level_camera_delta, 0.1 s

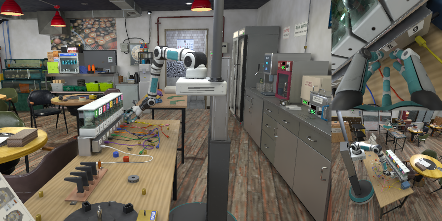R -321 501 2052, -80 60 7, 59 80 -6, 33, tips 0 -25 147, 23 -7 146, 14 20 147, -14 20 146, -23 -7 147. Base. Camera 1418, 0 21 98, 100 1 0

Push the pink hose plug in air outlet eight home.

R500517521500500500501t500500500i500499499m500500500r499500499l500500500
